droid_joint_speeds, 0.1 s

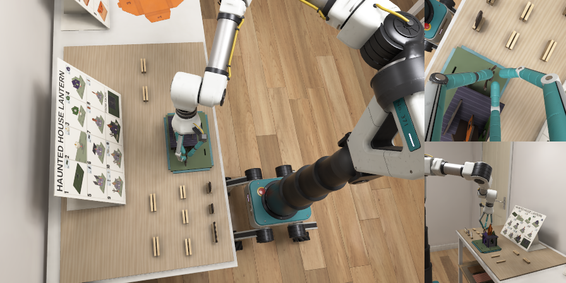R joints 89 50 -117 117 84 -48 68, 486 -122 133, -1 33 -94, 100 -3 -2, 12, tips 0 -11 199, 12 7 199, -11 7 200. Torso joints 505. Base. Camera 573 191 1174, -16 -31 -94, -98 14 12

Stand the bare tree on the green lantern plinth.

[-0.05, 0.00, 0.05, -0.01, -0.03, -0.03, 0.01, 0.93, 0.000, 0.000, 0.000, 0.000, 0.000, 0.000, 0.000, 0.000, 0.000, 0.011, 0.000, 0.000, 0.00]
